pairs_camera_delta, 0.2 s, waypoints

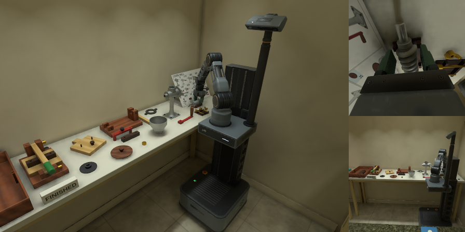R 222 -141 1874, -1 89 45, 74 31 -60, 58. Base. Camera 745, 2 -90 -44

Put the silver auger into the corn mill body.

position x=+0 y=+7 z=+4 | base forward=+0 left=+0 turn_left=+0.0
